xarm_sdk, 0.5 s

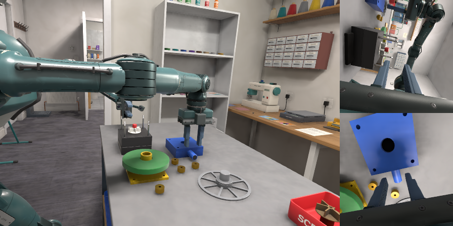R 620 -152 62, -1 -1 -100, 99 -15 0, 39. L 479 127 125, -15 -99 1, 1 0 100, 30. Base. Camera 203 -714 323, 48 85 -22, 88 -48 6
right.set_servo_cartesian([620.1, -151.7, 61.9, -179.8, 0.4, 81.4])
right.set_gripper_position(298)
left.set_servo_cartesian([479.2, 126.7, 124.8, 89.6, 0.7, -8.4])
left.set_gripper_position(230)
base.move(0.0, 0.0, 0.0)

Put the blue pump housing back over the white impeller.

right.set_servo_cartesian([619.8, -151.7, 41.1, -179.8, 0.4, 81.4])
left.set_servo_cartesian([479.1, 126.6, 124.7, 89.5, 0.8, -8.4])
base.move(-0.1, -0.1, 0.0)
